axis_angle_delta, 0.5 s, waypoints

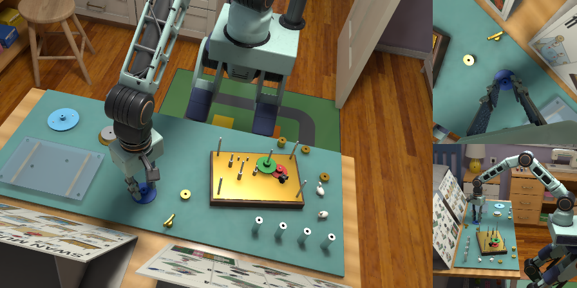R 591 -146 44, -1 0 -100, 85 -53 -1, 31. Base. Camera 980 57 772, -61 -7 -79, -22 97 9

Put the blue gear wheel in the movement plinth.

position: 0.0 0.1 -0.6; rotation: 0.35 0.08 -0.94 0.4; gripper: 0.0
base: 0.0 0.0 0.0
